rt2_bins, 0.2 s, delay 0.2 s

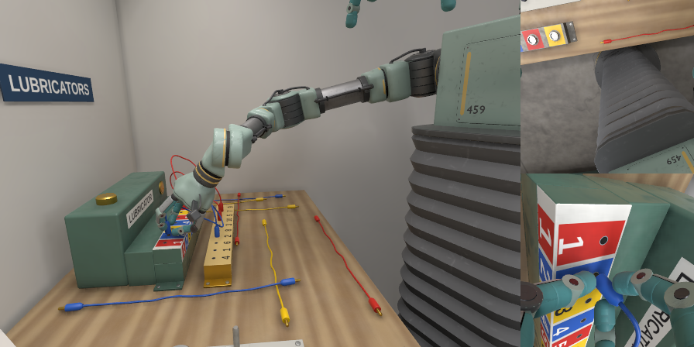R 695 -336 113, 50 -41 -76, 58 -50 64, 17, tips 0 -19 147, 14 6 145, -14 5 145. L 382 -22 518, 0 0 -100, 0 -100 0, 142, tips 0 82 147, 71 -41 147, -71 -41 147. Base. Camera 761 344 384, -39 -89 -23, -91 41 -3

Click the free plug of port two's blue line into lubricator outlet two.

0 128 127 131 148 155 129 207 128 128 128 125 125 127 130 126 127 128 128 128 128 128 128 0 128 128 128 128 128 128 128 128 128 128 128 128
